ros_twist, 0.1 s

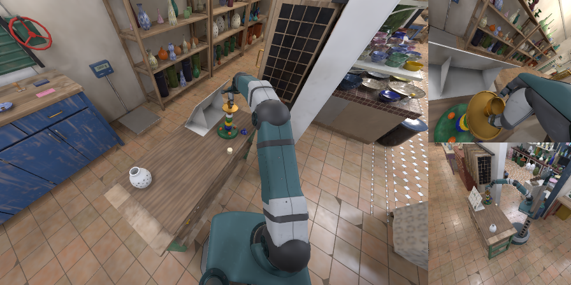R 788 170 290, 0 0 -100, 98 21 0, 23, tips 11 20 124, 15 73 125, 6 44 70. Base. Head 7 52. Camera 15 182 847, 61 7 -79, 12 -99 0

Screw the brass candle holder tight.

twist: {linear: {x: 0.000, y: 0.000, z: 0.000}, angular: {x: 0.00, y: 0.00, z: 0.00}}
gripper: {position: 0.023}
thumb: {thumb_x: 0.001, thumb_y: -0.070, thumb_z: 0.010}
index: {index_x: -0.011, index_y: 0.084, index_z: 0.011}
middle: {middle_x: 0.000, middle_y: 0.000, middle_z: 0.000}
cmd_vel: {linear: {x: 0.000, y: 0.000}, angular: {z: 0.00}}
head: {pan: 0.00, tilt: 0.00}
